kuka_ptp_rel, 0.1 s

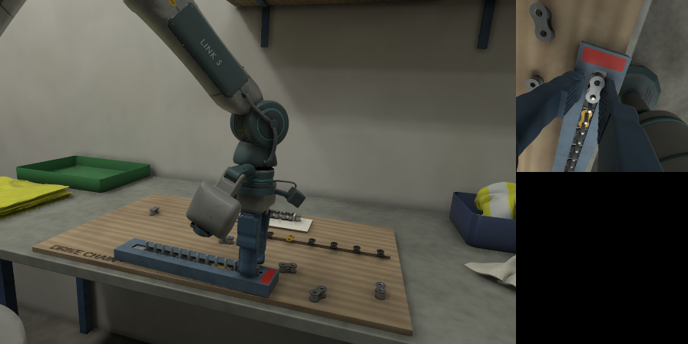R joints 55 25 112 -3 47 -131, 302 -400 51, -6 2 -100, -98 20 6, 22. Torso joints 64. Base. Camera -247 -481 345, 97 13 -22, 14 -99 5

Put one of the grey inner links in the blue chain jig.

PTP_REL {A1 0.08, A2 -0.65, A3 -1.31, A4 0.41, A5 1.68, A6 -1.40}
